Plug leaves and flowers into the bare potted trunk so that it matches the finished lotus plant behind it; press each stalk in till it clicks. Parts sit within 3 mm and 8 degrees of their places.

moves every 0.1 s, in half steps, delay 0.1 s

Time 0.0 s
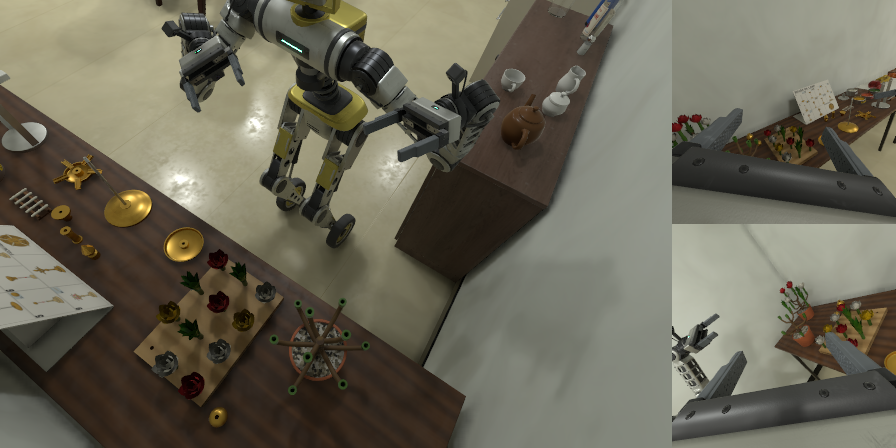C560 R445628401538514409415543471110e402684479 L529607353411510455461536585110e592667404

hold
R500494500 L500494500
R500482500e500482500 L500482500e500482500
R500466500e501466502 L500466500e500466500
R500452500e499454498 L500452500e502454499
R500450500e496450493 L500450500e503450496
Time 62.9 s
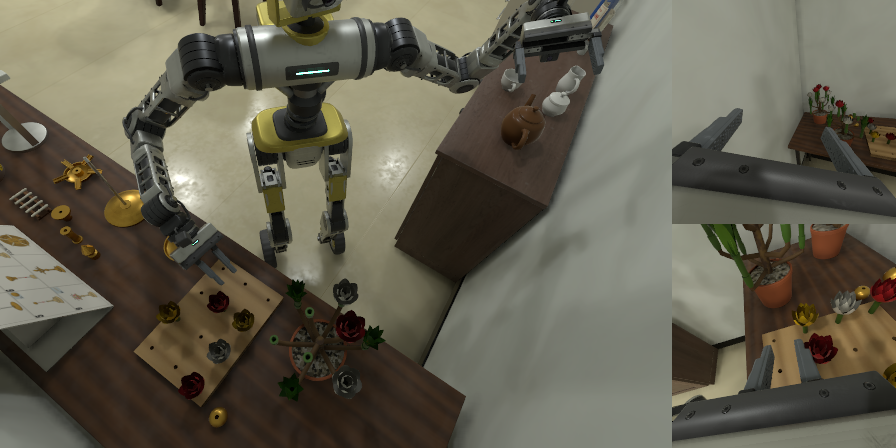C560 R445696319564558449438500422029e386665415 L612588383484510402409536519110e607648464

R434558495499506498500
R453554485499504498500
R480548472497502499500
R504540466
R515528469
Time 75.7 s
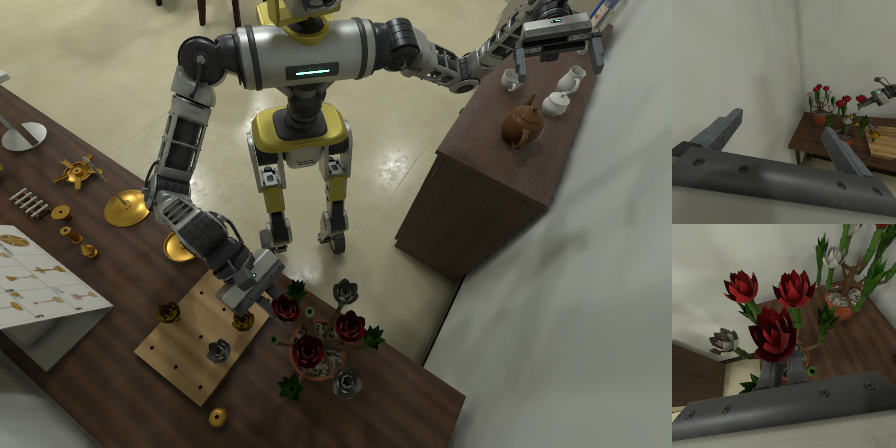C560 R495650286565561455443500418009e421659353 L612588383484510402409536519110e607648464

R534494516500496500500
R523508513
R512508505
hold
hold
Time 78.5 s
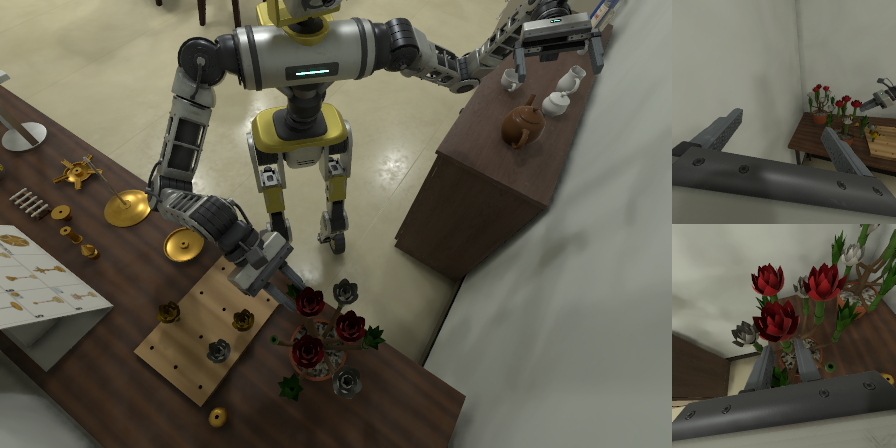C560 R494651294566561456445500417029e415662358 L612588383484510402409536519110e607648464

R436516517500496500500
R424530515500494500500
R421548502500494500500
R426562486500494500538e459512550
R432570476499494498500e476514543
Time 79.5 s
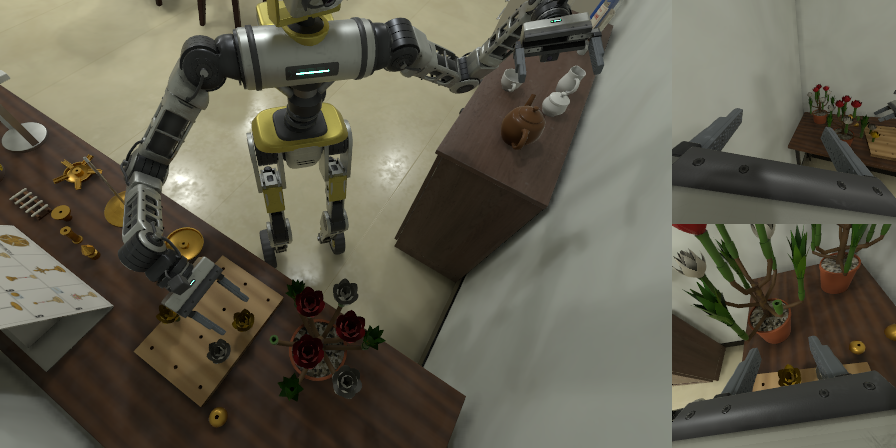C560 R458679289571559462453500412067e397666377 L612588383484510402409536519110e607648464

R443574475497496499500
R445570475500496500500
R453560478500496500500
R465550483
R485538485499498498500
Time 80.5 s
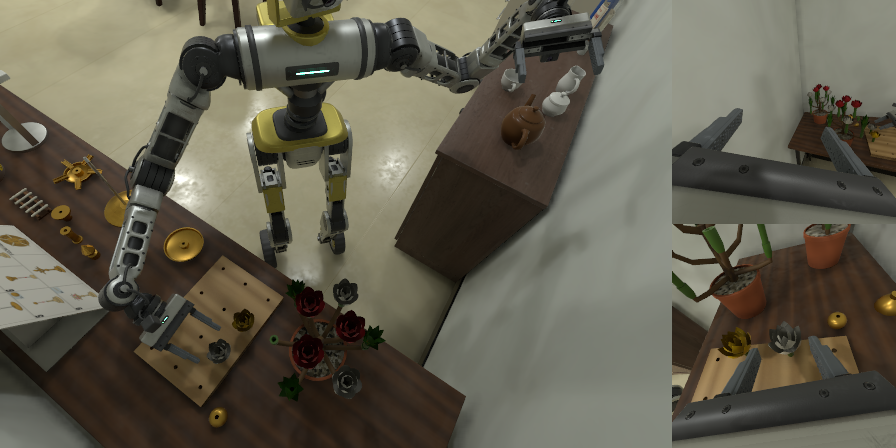C560 R443702281574557464457500410067e402667373 L612588383484510402409536519110e607648464

R531524485
R536526482e535510481
R531524485501500502494
R522518490
R512510493
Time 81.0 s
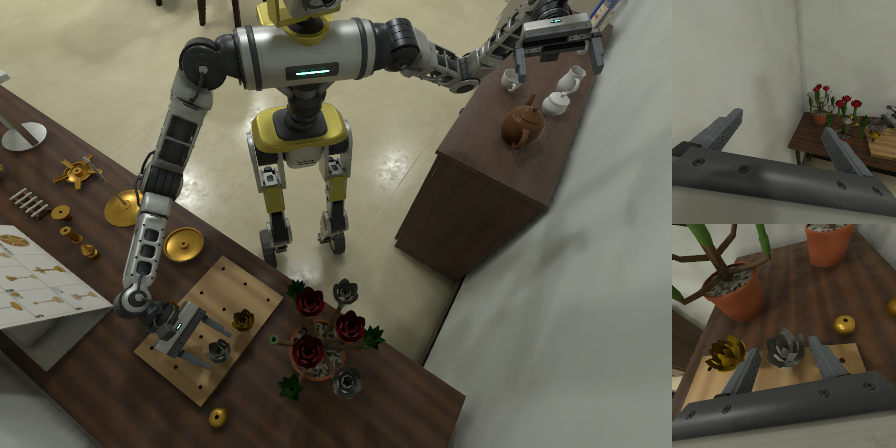C560 R450707277574558465457500410061e409668368 L612588383484510402409536519110e607648464

R505504497
hold
hold
R500500500500500500475
hold
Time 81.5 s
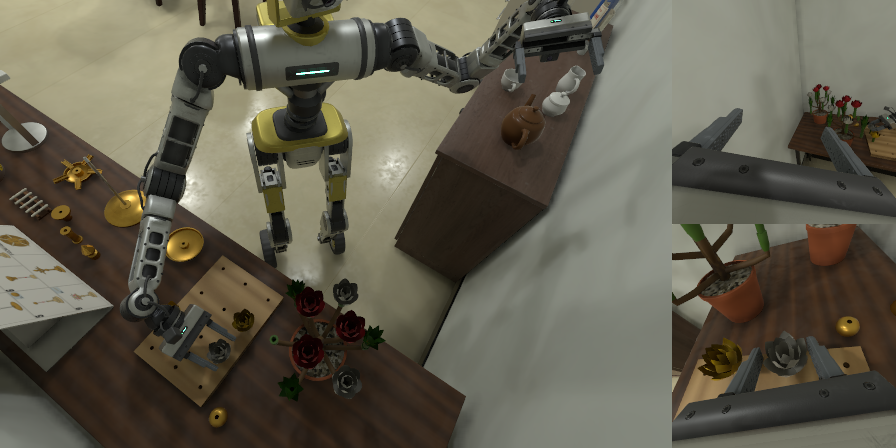C560 R451708277574558465456500410061e409668368 L612588383484510402409536519110e607648464

hold
hold
R500496500
R500476500
R503452501
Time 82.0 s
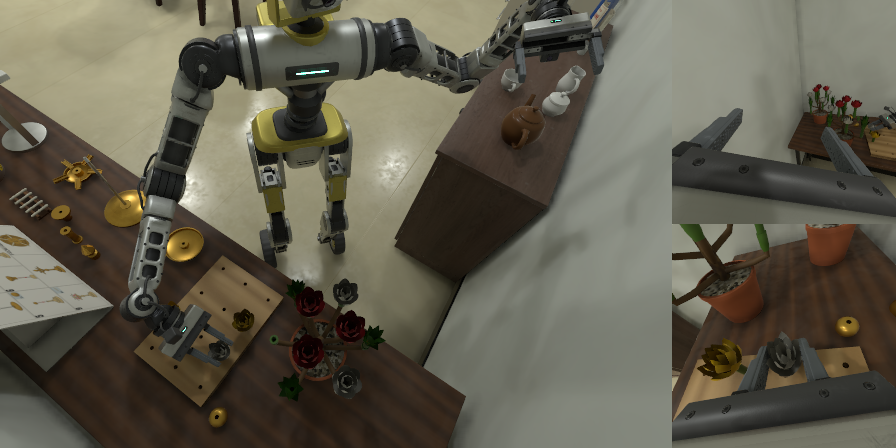C560 R451707277574558465456500410040e409668368 L612588383484510402409536519110e607648464

R514430501500502500496
R529416502500504500500
R542410502500504500500e492492498
R549408503500506500500e501494490
R554408502499506498500
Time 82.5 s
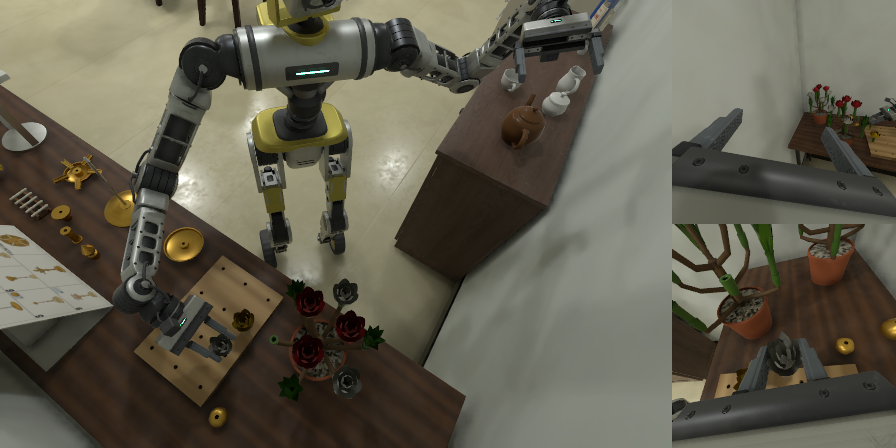C560 R458687277572558462454500411039e405666368 L612588383484510402409536519110e607648464

R557410503499506498500
R557410503500508500500
R557412503500508500500
R552420503500506500500
R548430501500506500500
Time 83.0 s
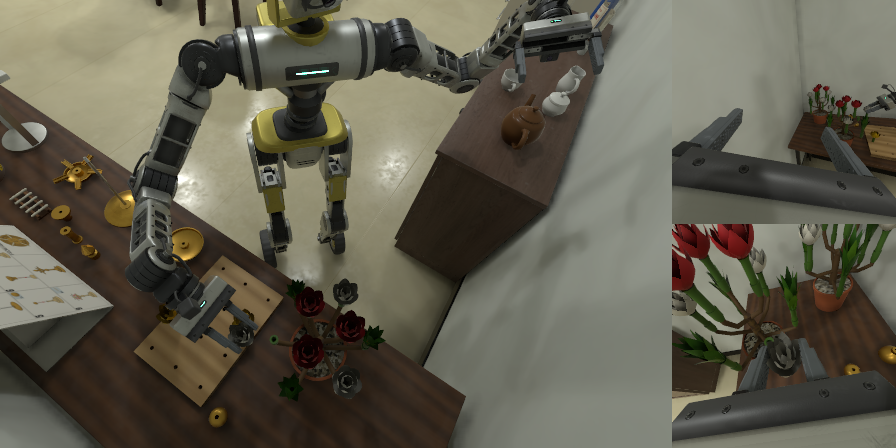C560 R473663278570558457448500415039e409661360 L612588383484510402409536518110e607648464

R546452500e531490474
R542474502499502498500
R535496501499502498500
R522508499
R511510499
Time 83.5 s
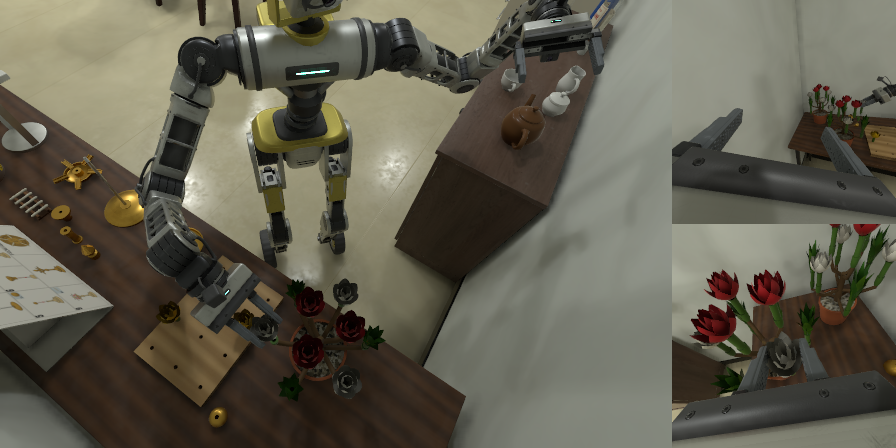C560 R484654278569557455445500416041e415660356 L612588383484510402409536519110e607648464

hold
hold
hold
R500508500
R498518501
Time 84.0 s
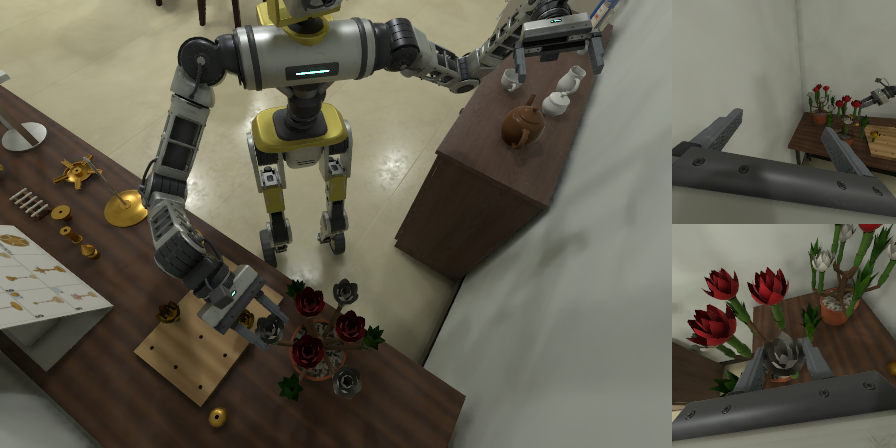C560 R485655278569557455445500416048e415661357 L612588383484510402409536519110e607648464

R500524500
R500522500
R500522500
R500522500
R500522500
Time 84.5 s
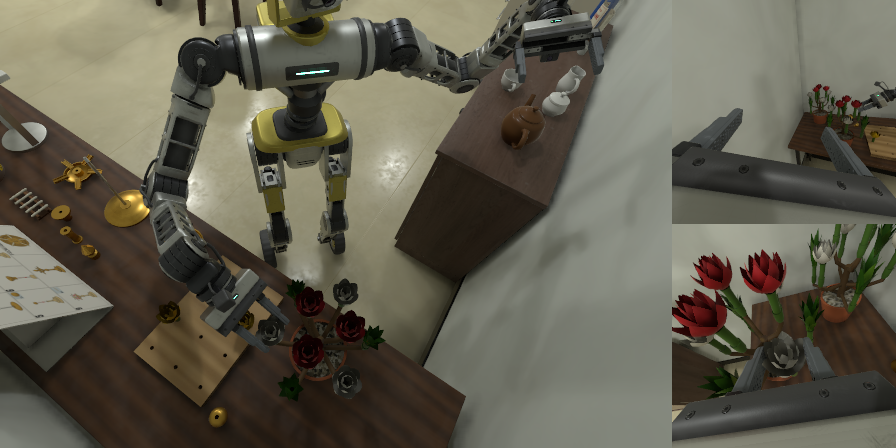C560 R485661278569557455445500416049e414663359 L612588383484510402409536519110e607648464

R500520500
R500520500
hold
hold
R500510500501500502510
R501502502500500500517
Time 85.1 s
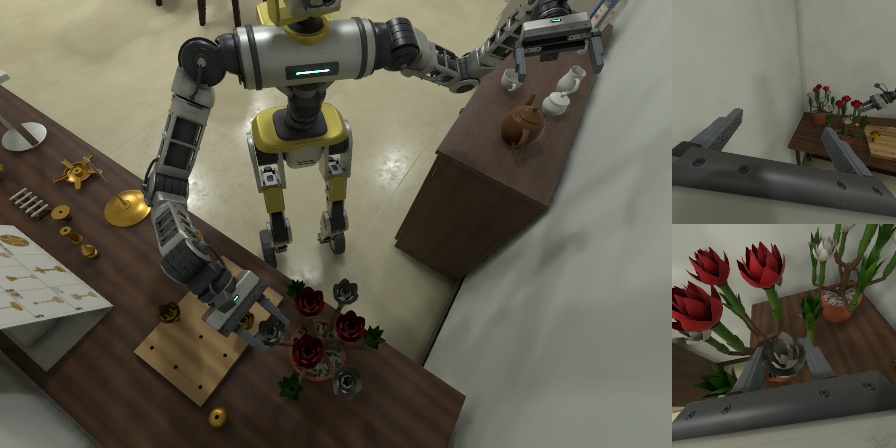C560 R485662278569556455445500416049e414663359 L612588383484510402409536518110e607648464

R503498501
R499490503
R482480512
R459468525
R437458530e455492518
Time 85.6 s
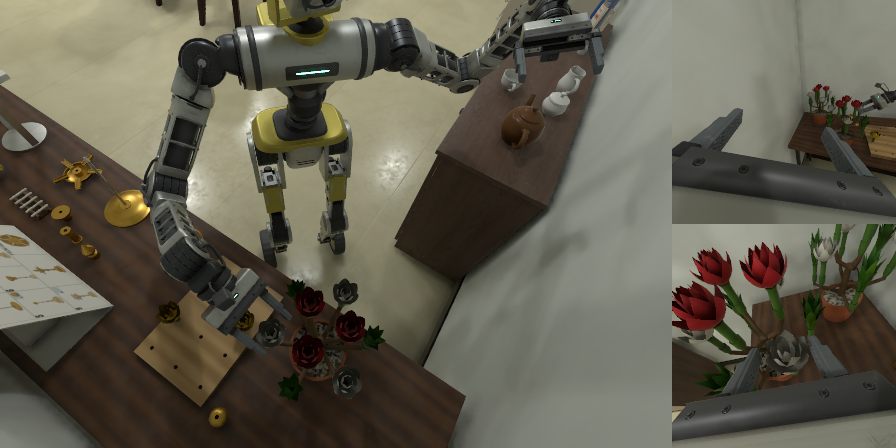C560 R483660280569556454445500416066e410662361 L612588383484510402409536519110e607648464

R424454533e449488524
R418454529
R418458525500500500540
R427466522502500499540
R439472518500500500540
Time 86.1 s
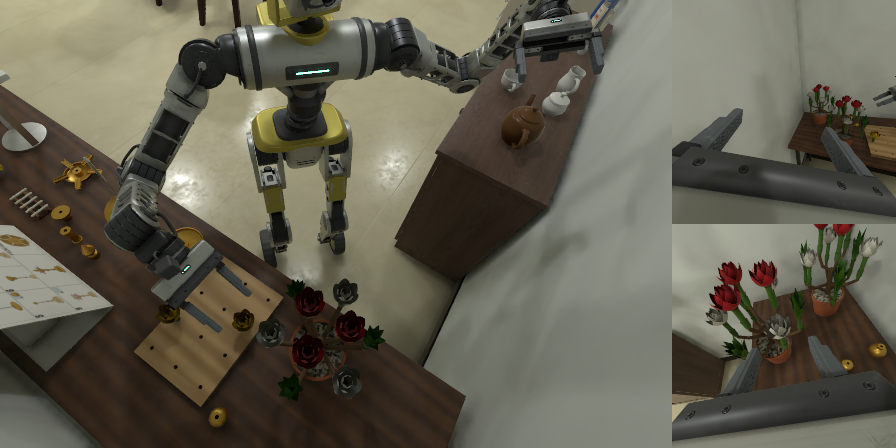C560 R462648288569556454445500417081e397658367 L611588383484510402409536519110e607648464

R456480511500500500514
R470486507
R484492504
hold
hold
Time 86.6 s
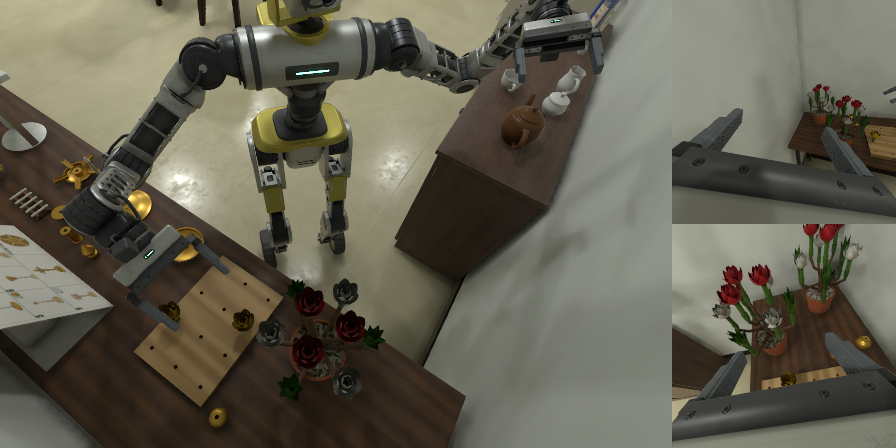C560 R453644291569556454445500416110e392656370 L612588383484510402409536519110e607648464

hold
hold
hold
hold
hold
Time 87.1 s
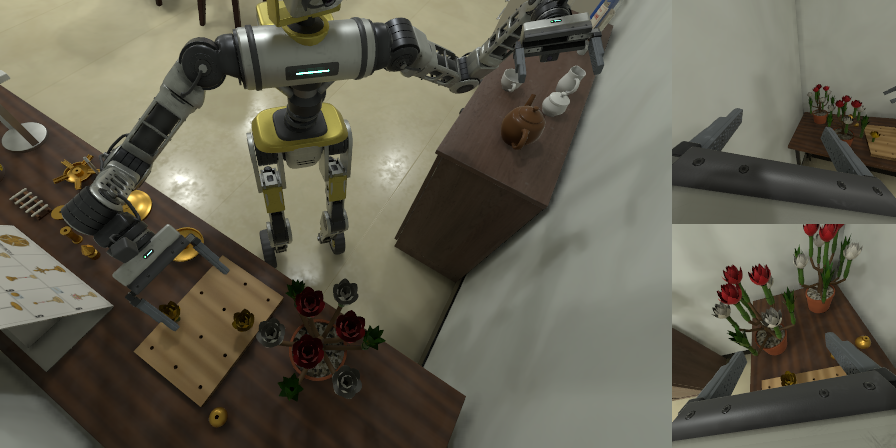C560 R453644291569556454445500416110e392656370 L612588383484510402409536519110e607648464

hold
hold
hold
hold
hold
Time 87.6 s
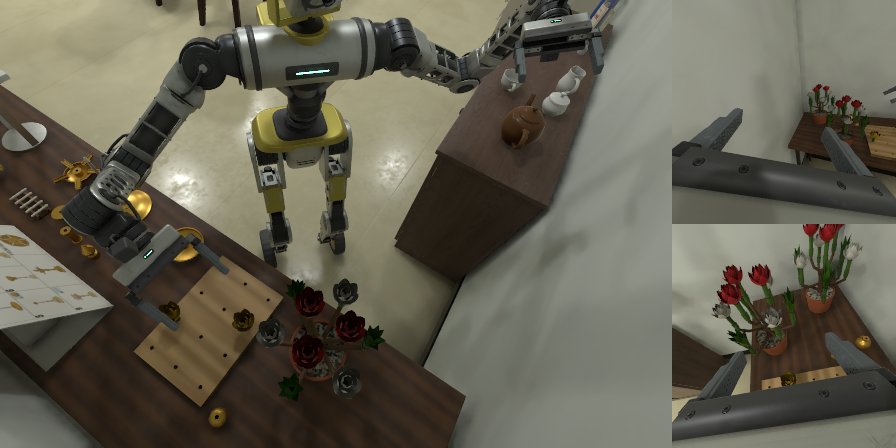C560 R453644291569556454445500417110e392656370 L612588383484510402409536519110e607648464

done
